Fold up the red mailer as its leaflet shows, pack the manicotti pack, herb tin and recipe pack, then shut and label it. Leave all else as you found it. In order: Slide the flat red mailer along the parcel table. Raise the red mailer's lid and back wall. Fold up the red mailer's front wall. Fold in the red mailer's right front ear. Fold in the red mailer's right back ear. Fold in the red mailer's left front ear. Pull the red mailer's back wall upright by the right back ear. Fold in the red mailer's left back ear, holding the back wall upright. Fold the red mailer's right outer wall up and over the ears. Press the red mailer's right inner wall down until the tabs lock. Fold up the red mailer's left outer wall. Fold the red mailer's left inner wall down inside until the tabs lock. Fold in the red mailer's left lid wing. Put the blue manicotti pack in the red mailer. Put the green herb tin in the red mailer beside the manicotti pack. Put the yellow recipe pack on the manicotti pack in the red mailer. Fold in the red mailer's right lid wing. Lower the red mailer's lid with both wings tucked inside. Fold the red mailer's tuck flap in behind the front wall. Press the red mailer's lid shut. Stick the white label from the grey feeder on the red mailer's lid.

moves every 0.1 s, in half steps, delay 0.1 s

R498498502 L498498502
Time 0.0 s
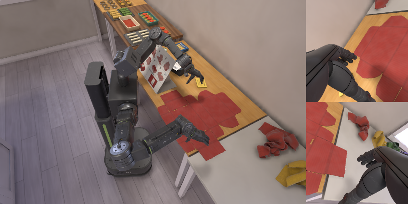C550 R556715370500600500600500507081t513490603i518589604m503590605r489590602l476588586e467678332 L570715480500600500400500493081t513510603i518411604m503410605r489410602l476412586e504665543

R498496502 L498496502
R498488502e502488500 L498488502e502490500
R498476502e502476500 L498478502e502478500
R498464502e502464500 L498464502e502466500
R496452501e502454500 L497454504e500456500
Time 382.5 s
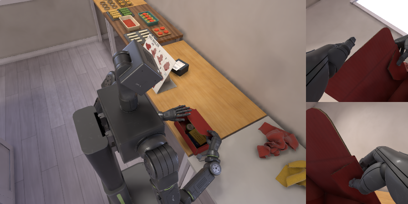C550 R577723387482531593556425536001t511528604i518542604m503541606r490541601l476540592e519718291 L543712397585551512448585508024t546413563i522380583m504371586r485378582l466397571e422714402

L531510392484502532500
L521518406484504534500i500497496e568526508
R502506500m502479484r500496498 L506528430484504534500i500497496e546516502
L494540454487502526500
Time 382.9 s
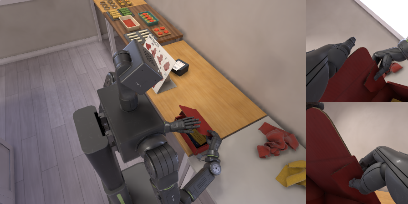C550 R577723387482531593556425536001t511528604i518542604m503541606r490541601l476540592e519718291 L549714379575566507434575501024t546413563i522381583m504371586r485378582l466397571e433719404

L482550474496502511500e486494489
L482556487503500494500e469488490
L487560496512500478500e472490499
L498564500516500468500i500498498e494498523
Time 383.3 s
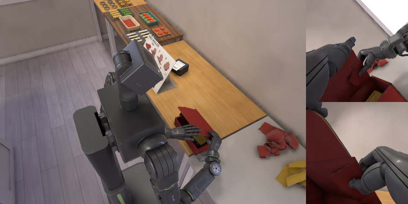C550 R578724387482532593556426536001t510527604i518541604m503541605r490542601l476541592e519718291 L546722374571570505430572499024t546413563i522381583m504371586r485378582l466396570e430718402

Ri499486492r501495497l501498499 L506568501519502463500l500502502e525510555
L511566504519504461500e555516577
Ri499489494m502481486l502498499 L517566509519504463500i500498497
Rt505539479r501496498l503497499 L520564514516504468500l500502503
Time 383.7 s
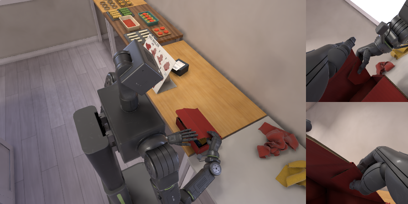C550 R578724387483532593556425536001t507526604i517538603m503540605r490542601l475542593e519718291 L548733374585551512447585509025t546413563i522379581m504371586r485377581l466395569e437720412

L523562516510502477500
L527558517504502491500
L528552515494500511500i500500499l500504505
Rt506539479 L528542515487500528500r500501501l500505506
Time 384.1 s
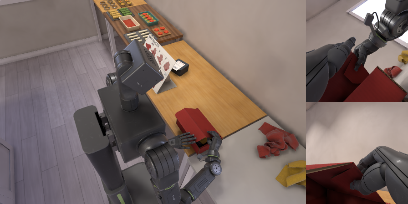C550 R578724387483532593556425536001t507526604i517539603m503540605r490542601l475541593e519718291 L552742377591539514459590515025t546413563i522379581m504371586r485377581l466395569e446721417

L528526515481500539500r500501501l501505506
L522512514481502539500
L515504509i500497497l501503504
Lm499501501r499503503l500500499e488500478
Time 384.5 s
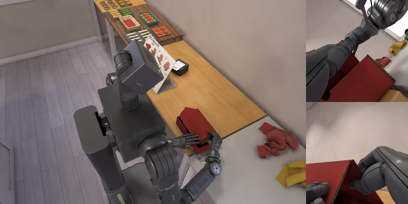C550 R578724387483532593556426536001t508527604i517540604m503541605r490541601l476541592e519718291 L556747379582557510443582506025t546413563i522381584m504370584r486377580l467399574e444721413

Rt506538479m502480485l501498499 L503500505497500506500l499498497
Lr499503504
Lm499502502
Lm499502502r499503504
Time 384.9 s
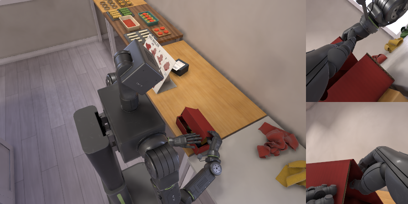C550 R578724387483532593556426536001t508527604i517540604m503540605r490541601l476540592e519718291 L556747379580559508440580505026t546413563i522378580m504370584r486377580l467399575e443721412

Li500501500r499504504
Rt507538479l502499499 L500502502m499502502
Li500501501m499502502l500498497
R494502499500500498500 L500504502m499502502
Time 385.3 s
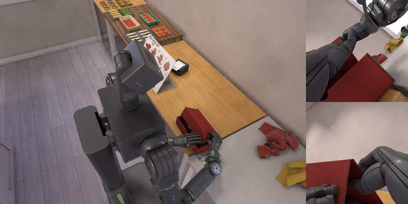C550 R578724387483532593556426536001t509527604i517540604m503540605r490541601l476540592e519718291 L556747379580559509441580505025t546413563i522380581m504371585r485378581l467399575e443721412

R488508498503500492500 L500512502497502508500m499502503r499504504
R483516495507500483500 L498522500494504513500m499503503
R479526492511500473500 L492532497493504517500m500502503
R477530492514500468500 L489536496491502519500r500504505
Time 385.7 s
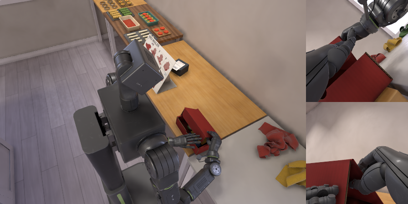C550 R577725386484530594552421534001t509527604i517540604m503541605r490541601l476541592e516719294 L556749378578562507438578505024t546413563i522380582m503372586r485378581l467399574e443721411

R479530494513500470500 L487530496493500517500m500501501r500504505
R483526495512500476500 L489518496493500515500
R487524496510500479500 L489510496496500513500
R486522498509500483500 L489506496496500509500m500499500r500499499
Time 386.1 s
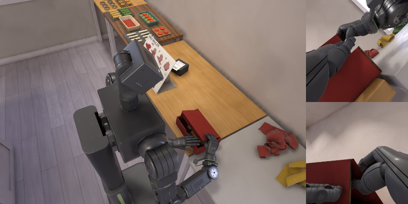C550 R575730385489525596537411527001t509527604i518541604m503541605r490541601l476541592e514721300 L553754377573568504432573502024t546413563i522380582m504373588r485382586l467399574e440721408

L492504499497500508500m500499499r500497497
R492510499 L492500499m500497497r501498498
Rt508538479l500499500 L473486493497500506500m499498498r500498498
L449472489497500508500m499497497e447484489
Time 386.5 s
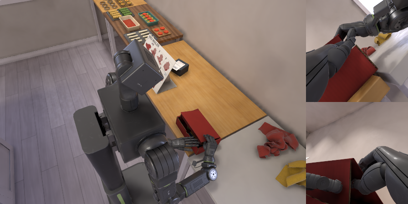C550 R574732385491522597531408524001t509527604i518541604m503541605r490542601l476541592e513721302 L552755376571571502429571501023t546413563i522380582m504375589r486381585l467398574e438720406

R494504501498500500500 L440452506493498517500m499497497r499498497l500501500e433480498
R494502501 L448436527487498526500m500497496r499498497e446482529
L458424543484498534500m500499498r500498497l500498497
L467426549484502534500m500500499r500499499
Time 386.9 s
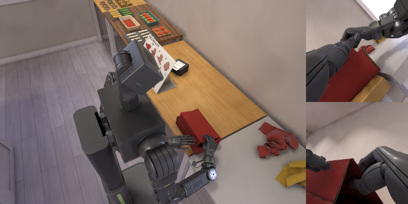C550 R574732385491522597531408524001t510527604i518541604m503541605r490542601l476541592e513721302 L543747378562578499422562496025t546413563i522380582m503371586r485379583l467401576e429717410

L487444559487504528500
L510464569491504519500
L529490576l499498497
L534508573
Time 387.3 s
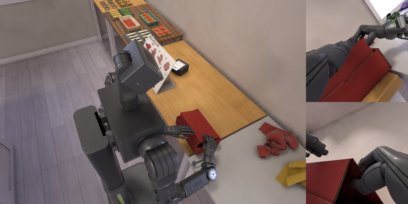C550 R574732385491523597531408524001t510527604i518541604m503541605r490542601l476541592e513721302 L541738388550586492413549494025t546413563i522380582m503371585r485378582l467399574e433716428

L525514551
L512508526500498500500
hold
hold
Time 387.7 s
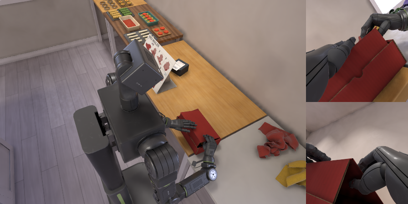C550 R574732385491523597531408524001t510527604i518541604m503541605r490542601l476541592e513721302 L545739397549587492413549493025t546413563i522380582m503371585r485378582l467399574e435715432

hold
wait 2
L496500499l500501501
Ll500498498
hold
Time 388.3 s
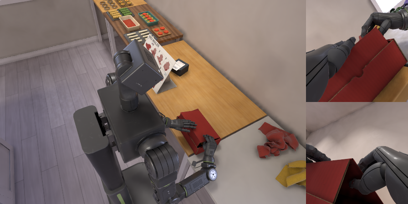C550 R574732385491523597531408524001t510527604i518541604m503541605r490542601l476541592e513721302 L545740397549587492413549493025t546413563i522380582m503371585r485378582l467399575e435715432

Ll500497496
Ll500500499
hold
Rt506531486i499491495m501486490r500497498 Ll500501500
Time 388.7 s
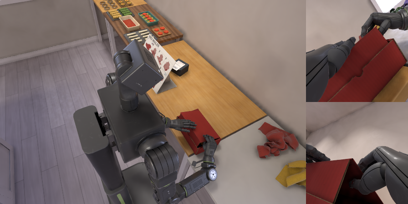C550 R574732385491523597531408524001t510527604i518541604m503541605r490542601l476541592e513721302 L544740397549587492413549493025t546413563i522380582m503371585r485378582l467398574e435715432

Rt502511497i500497499m500494497r500499500 Ll499498497
Rt500499500i500501500m500501500r500501500l500501500
Rt500499500i500501500m500501500r500501500l500502500 Ll499497496
Rt500499500i500502500m501502500r500502500
Rt500499500i500502500m500502500r500503500l500503500
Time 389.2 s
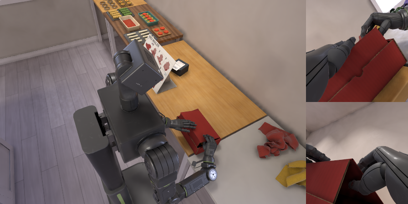C550 R574732385491523597531408524006t510524605i518543604m503543606r490543601l477542592e513721302 L544740397549587492413549493025t546413563i522380582m503371585r485378582l467398574e435715432

Rt501497499i500506500m500507499r500507500l499508500 Ll500498498
Rt502497499i500510500m500510498r500509501l500513500 Ll500501501
Rt503498499i500511500m500511499 Ll500501501
Rt504501500i500506501m500505500l501506500 Ll500499499
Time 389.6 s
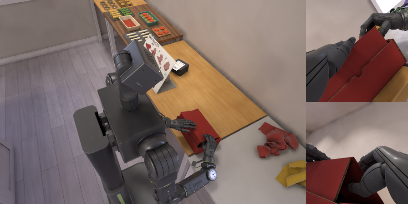C550 R574732385491523597531408524018t510520604i518550604m503551604r490551601l476552592e513721302 L545740397549587492413548493025t546413563i522380582m503371585r485378582l467398573e435715432

Rm500501501r500502501 Ll500499499
Rt504504501i500499501 Ll500499498
R499498496t503504500 Ll500499498
R500494480t503505500
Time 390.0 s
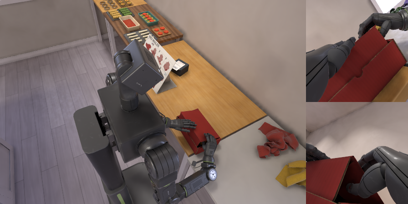C550 R574732385491523597531408524022t512520605i518554605m503554605r490554602l477555592e513721302 L545739397549587492413549493025t546413563i522380582m503371585r485378582l467397572e435715432

R501488462
R503480450t501505499
R504476444t501500499i500504500m500504500r500504500l500504500e498490455 Ll499499498
R505460438t500496499i500507500m500507500r500507500l500507500 Ll499499497
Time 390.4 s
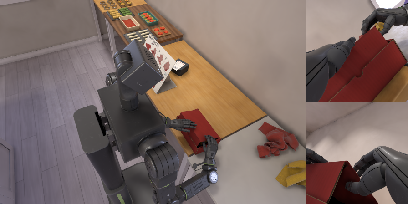C550 R574730379491523597531408525020t514522605i518554605m503554605r490554603l477555592e512720296 L544739397549587492413549493025t546413563i522380582m503371585r485378582l467397572e435715432

R503448438t500494500 Ll499499497
R502456454t498496500 Ll500499497
Rt498499500 Ll500499497
R499492494 Ll500498496
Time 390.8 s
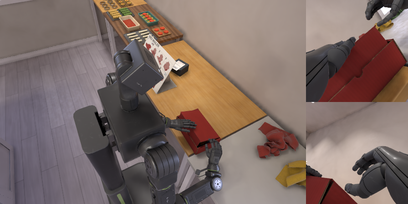C550 R575723369491523597531408525031t514517604i518560605m503561605r490561603l477562592e511718289 L544739397549587492413549493025t546413563i522380582m503371585r485378582l466397572e435715432

Ll500498495
Ll500498495
Ll500498495
Ll499498495
L498496500l500499499
L500492500499500504500l499500500
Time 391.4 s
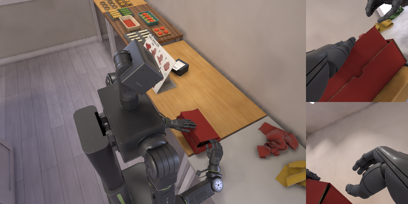C550 R575723369491523597531408524030t513518604i518561605m503561605r490561603l477562592e511718289 L544740397549587492413548493025t546413563i522380582m503371585r485378582l466395569e435715432

L500488500497500506500l500501501
L500486500497500508500
L498488500
L498492500l500501501
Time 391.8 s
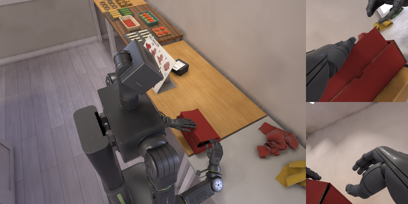C550 R575723369491523597531408524030t513518604i518561605m503561605r490561603l477562592e511718289 L545738397546588491411546492025t546413563i522380582m503371585r485378582l466396570e437715434

L498496500500502502500
hold
hold
hold
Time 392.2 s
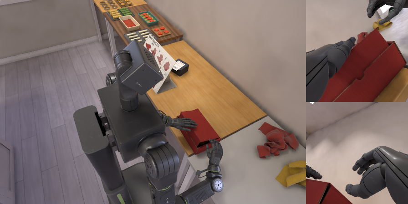C550 R575723369491523597531408524030t513518604i518561605m503561605r490561603l477562592e511718289 L545737397545589491411544493025t546413563i522380582m503371585r485378582l466396571e438715434

R499506508t500494500i500506500m500506500r500506500l500507500 L498498500
R497514516t500489500i500512500m500511500r500512500l500512500
R498522522502502498500t500488500i500512500m500512500r500512500l500511500 L498496500
R498524524 L500496500498498502500
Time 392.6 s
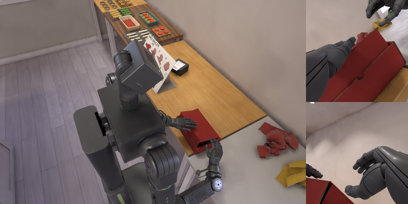C550 R575724371491523597531408524045t512511604i518568606m503568605r490569603l477572592e511719291 L545737397545589491411544493025t546413563i522380582m503371585r485378582l466396571e438715435

R498522524502504498500l500502499
R498522524
R498522524500504498500
R498522524
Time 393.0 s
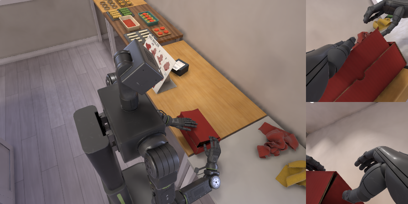C550 R575728375493521597531408522056t512505604i518573606m503574605r490574603l478573592e512720296 L545737397544589490410543492025t546413563i522380582m503371585r485378582l466396571e438715434

R496514522
R494502521
R493492519500502502500
R492488521
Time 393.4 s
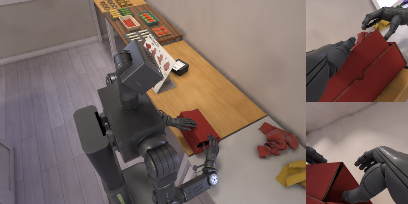C550 R575731379494521598531407522056t512505604i518573606m503574605r490574603l478573592e511721299 L545737397544589490410543492025t546413563i522380582m503371585r485378582l466396571e438715434

R493488519499500504500
R495486519497500504500
R497484518497500506500e503498494 Ll501501501
R497484516497500506500t501501501
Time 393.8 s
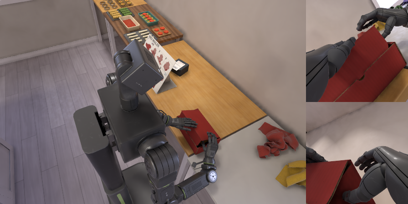C550 R574729383494522597533408523057t512504604i518573606m503574605r490574603l478573592e511721299 L545737397544589490410543492025t546413563i522380582m503371585r485378582l466396571e438715434

R498488510
L496500499l500501501
Rt502503501 Ll500500501
Rt502503500
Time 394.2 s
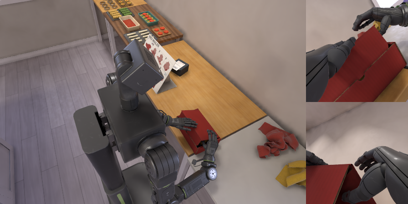C550 R574727384493523597535409524058t512503605i518573606m503574605r490574603l478573592e511721299 L545737397544589490410544492025t546413563i522380582m503371585r485378582l467397572e438715434

hold
Rt502503500
R498498498t502503500 Ll501503503
R502502486500500502500
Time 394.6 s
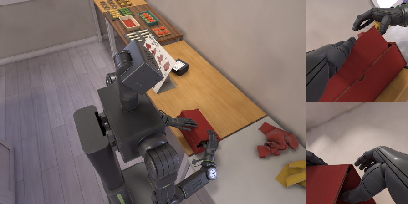C550 R574727384493523597535409524057t512504605i518573606m503574605r490574603l478573592e511721299 L545737397544589490410544492025t546413563i522380582m503371585r485378582l466396571e438715434

R507504471
R509502459t502503500 Ll500501500
R508496455t501503500 Ll499500500
R504488454t500501500
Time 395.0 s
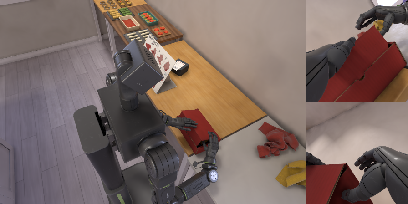C550 R576727379493523597536410524055t514506605i518573606m503574605r490574603l478573592e511720296 L545737397544589490410544492025t546413563i522380582m503371585r485378582l467398572e438715434

R500482455t499499500 Ll500501501
R498478457500500498500t498498500 Ll500500501
R497478461
R497484473
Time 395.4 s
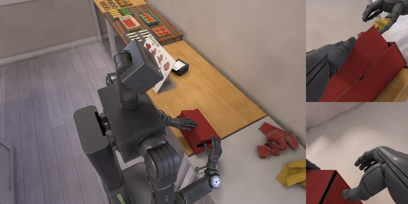C550 R576725372493523597535410524055t513506605i518573606m503574605r490574603l478573592e510719290 L545737397544589490410544492025t546413563i522380582m503371585r485378582l466396571e438715434

Rt500499500 Ll500501501
Ll500502502
R498498500
hold
